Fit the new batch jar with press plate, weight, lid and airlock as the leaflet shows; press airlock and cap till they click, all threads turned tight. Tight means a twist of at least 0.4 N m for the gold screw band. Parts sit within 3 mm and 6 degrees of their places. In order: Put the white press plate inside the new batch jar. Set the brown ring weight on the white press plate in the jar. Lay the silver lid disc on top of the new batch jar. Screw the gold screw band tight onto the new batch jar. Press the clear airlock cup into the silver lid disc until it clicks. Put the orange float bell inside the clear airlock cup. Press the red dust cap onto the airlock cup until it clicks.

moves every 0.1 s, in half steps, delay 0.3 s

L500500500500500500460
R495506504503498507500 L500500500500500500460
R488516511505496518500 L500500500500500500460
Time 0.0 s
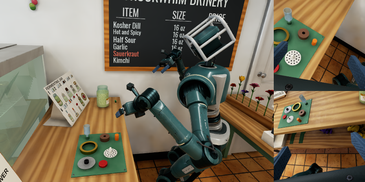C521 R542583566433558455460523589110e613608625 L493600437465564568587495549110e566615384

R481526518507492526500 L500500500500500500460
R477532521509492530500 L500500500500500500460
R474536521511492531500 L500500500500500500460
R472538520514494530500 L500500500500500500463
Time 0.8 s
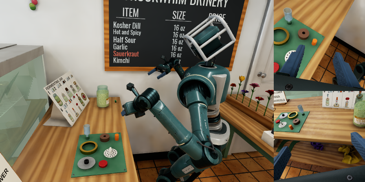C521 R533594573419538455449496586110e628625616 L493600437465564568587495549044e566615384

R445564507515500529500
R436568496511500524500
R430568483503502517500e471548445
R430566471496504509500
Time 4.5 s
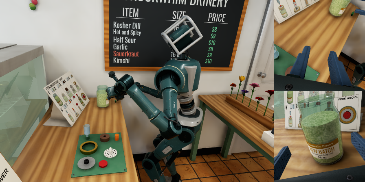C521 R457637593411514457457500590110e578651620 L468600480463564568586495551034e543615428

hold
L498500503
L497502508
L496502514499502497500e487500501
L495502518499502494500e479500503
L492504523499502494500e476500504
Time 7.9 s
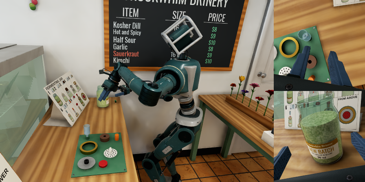C521 R457637594411514457457500590110e578651620 L452608483449585488521527594034e519570426

L516512424502460511500e548502486
L522516431503462509500e548508486
L526520435506464509500e548510489
L527524441509464508500e548514489
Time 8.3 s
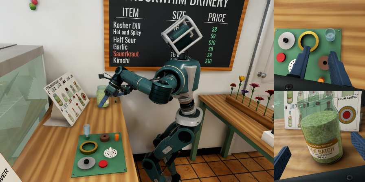C521 R457637594411514457457500590110e578651620 L453609468448581473493527596034e527568423

L528526449509466508500e540518493
L529528457508470505500e538522494
L529530464510472507500e537528495
L528532468511474505500e537530495
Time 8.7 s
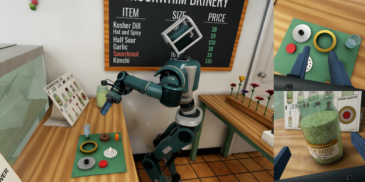C521 R457637594411514457457500590110e578651620 L459614454451579463464521591034e538570420

L525530476509478504500e531524496
L524530482509480504500e525522498
Re500502500 L520528487509482504500e523524501
L518526490509484504500e521522502
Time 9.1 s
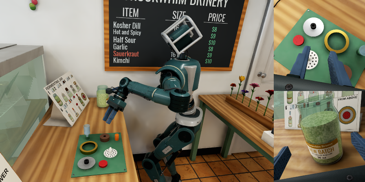C521 R457637594411514457457500590110e578651620 L465620446456580459445512583034e546576419

L516522494508486503500e516518501
L515518495506488502500e513516502
L511516498504492501500e512514500
L507512500504494501500e503510502
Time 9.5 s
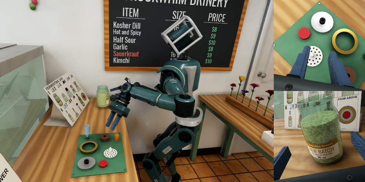C521 R457637594411514457457500590110e578651620 L470627442459582459433503574034e553582419

L504508501
L501502498
hold
hold
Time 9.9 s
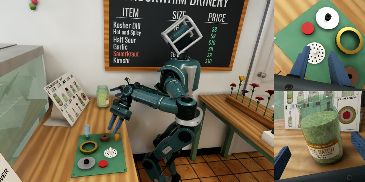C521 R457637594411514457457500590110e578651620 L472630442461583460428500570034e554584420

L500502500
L498516499
L496530495
L494544491
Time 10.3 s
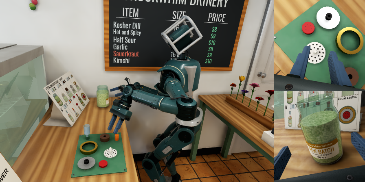C521 R457637594411514457457500590110e578651620 L472631442461583460428500570034e554584420

L492554490
L492558490e491502499
L491558492e486506500
L493556493e487504498
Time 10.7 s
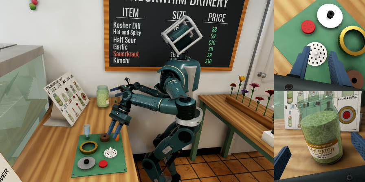C521 R457637594411514457457500590110e578651620 L471640440461583459428501570034e553583419

L494552494
L498542496
L501532498
L500518500
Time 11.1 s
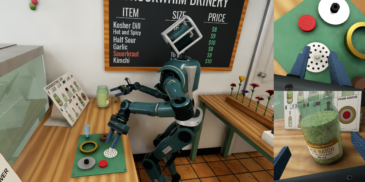C521 R457637594411514457457500590110e578651620 L469651438461583460428500570034e551584419

L500506500
hold
L502500501502500501466
hold
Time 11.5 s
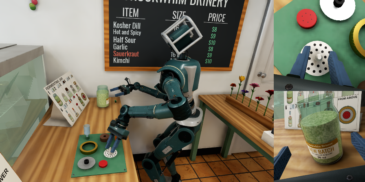C521 R457637594411514457457500590110e578651620 L469657438461583460428500570034e548584419

L500500500
hold
hold
hold
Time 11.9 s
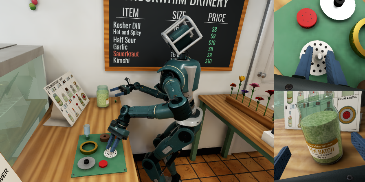C521 R457637594411514457457500590110e578651620 L469657438461583460428500570015e548584419

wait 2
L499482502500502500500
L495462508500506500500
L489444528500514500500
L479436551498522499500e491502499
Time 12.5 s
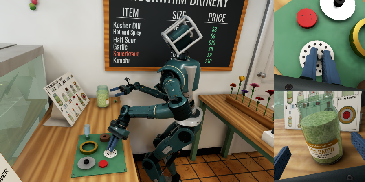C521 R457637594411514457457500590110e578651620 L469656438461583460429500570011e549584419

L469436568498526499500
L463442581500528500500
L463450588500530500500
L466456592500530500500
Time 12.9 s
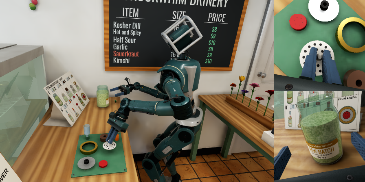C521 R457637594411514457457500590110e578651620 L467646444457583464436500577012e549583419

L466460595500528500500
L466462595502528501500
L468464596502528501500
L470466597500528500500
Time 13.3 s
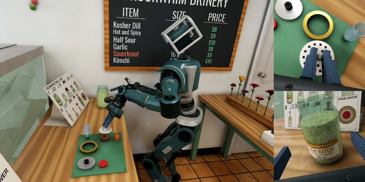C521 R457637594411514457457500590110e578651620 L458633465450583475456501590011e531582421

L472468601500530500500
L474470602500530500500
L476470602502528501500
L476472602502528501500
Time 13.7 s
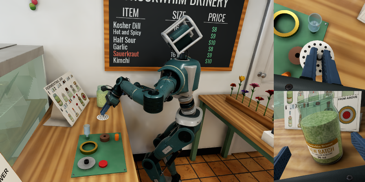C521 R457637594411514457457500590110e578651620 L452626484446583485474500596011e517580426

L478474603500530500500e434474557
L481476605501530498500
L483476606502528501500
L484478604502528501500
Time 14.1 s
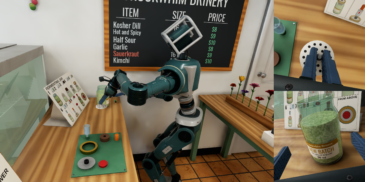C521 R457637594411514457457500590110e578651620 L446619506444583497495500600011e500576436

L486480606500530500500
L489482608500530500500e458478568
L492484607502528501500e462478576
L493484605502528501500
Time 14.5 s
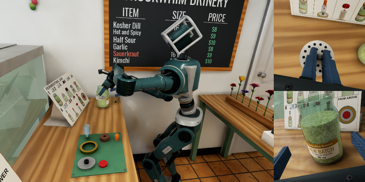C521 R457637594411514457457500590110e578651620 L442614529445583509517500599011e487571450

L495486607502530501500
L495490607501528498500
L497496603500526500500
L501504594502526501500
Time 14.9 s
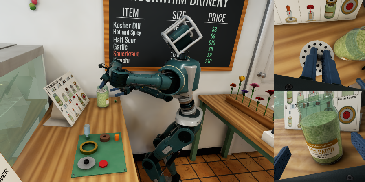C521 R457637594411514457457500590110e578651620 L440610553448583521538501592011e478567467

L501510568502520501500e491500549
L501512542502512501500
L500508519502506501500
L499504504
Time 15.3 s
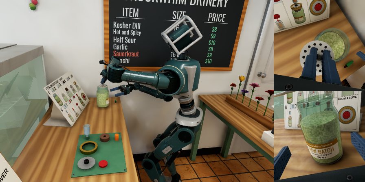C521 R457637594411514457457500590110e578651620 L439610577454583532558500581011e473566486

hold
hold
L500500500
hold
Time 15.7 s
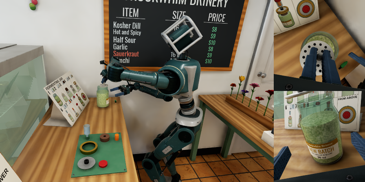C521 R457637594411514457457500590110e578651620 L439611581455582534561500579011e473567488

L497500505
L490502515
L486504522
L485506519
L490508512
L495512508
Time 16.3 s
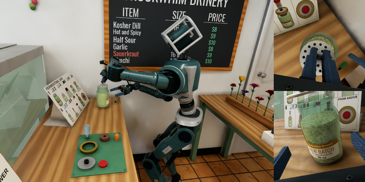C521 R457637594411514457457500590110e578651620 L438611582455583534561500579011e472567489

L497520505
L499530502
L500536500
L500534500
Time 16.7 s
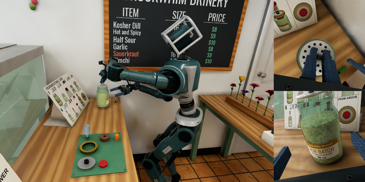C521 R457637594411514457457500590110e578651620 L436613586455583534561500579011e472568492

L500532500
L500528500
L503524499
L502518501
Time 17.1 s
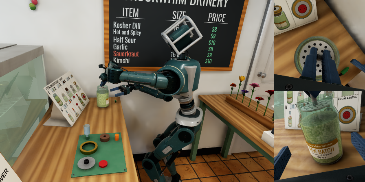C521 R457637594411514457457500590110e578651620 L436620586455582534561500579011e472571493

L500512500
hold
hold
L500502500500500500511
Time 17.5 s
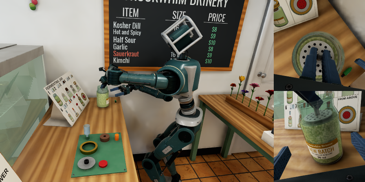C521 R457637594411514457457500590110e578651620 L436626586455582534561500579011e471574493

hold
hold
L500500500
hold
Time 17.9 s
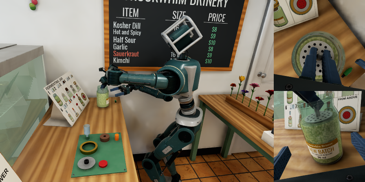C521 R457637594411514457457500590110e578651620 L436626586455582534561500579016e471574493

hold
L500480500
L499460497
L498444492500496500500
L498440482498492499540e505462489
L497450453498486499540
